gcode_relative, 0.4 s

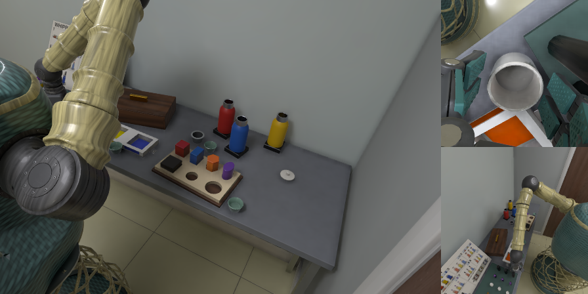R 431 333 41, 1 2 -100, 73 68 2, 74. Base. Camera -137 -627 765, 71 32 -63, 48 -87 10

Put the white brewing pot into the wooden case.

G91 G1 X0.0 Y0.0 Z0.0 A0.0 B0.0 C0.0 S44.1
